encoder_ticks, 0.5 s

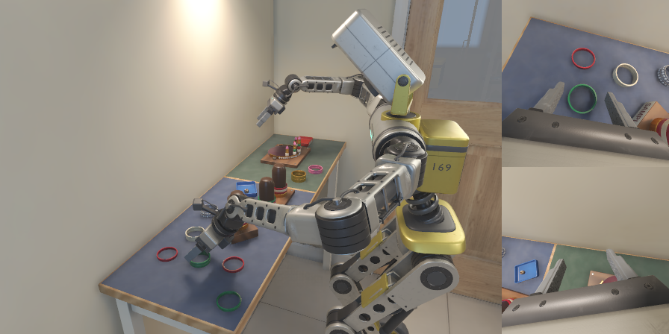R joints 114 76 -106 101 -94 55 15, 540 -379 195, 66 13 -74, 21 -98 1, 76. L joints 89 68 -106 104 57 -39 -137, 549 316 45, 66 -12 -74, -18 -98 0, 76. Torso joints 335. Base. Camera 190 1043 640, 24 -88 -41, -97 -25 -3
3341,2914,841,3196,982,2673,2220,76,3063,2821,843,3232,2698,1607,494,76,335,0,0,2048

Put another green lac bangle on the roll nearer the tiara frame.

3341,2915,841,3196,982,2673,2220,76,3034,2813,838,3220,2663,1632,517,76,335,0,0,2048
